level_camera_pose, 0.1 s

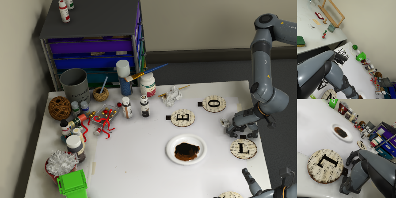R 245 1353 1186, 0 100 -1, -97 0 26, 20, tips 17 21 107, 26 71 108, 6 44 75, -13 40 67. L 146 1118 789, -53 28 80, 72 -36 60, 96, tips 17 13 122, 29 -106 124, 6 -107 125, -18 -107 121. Camera 1351, -6 69 72, 100 8 0
R561838546500600499403500526020t500500500i500500500m500500500r500500500 L536779447447528580572464560096t500500500i500500500m500500500r500500500

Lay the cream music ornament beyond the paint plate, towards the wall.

R561839546501600499403501526020i500501501m500501500r500501500 L536780447
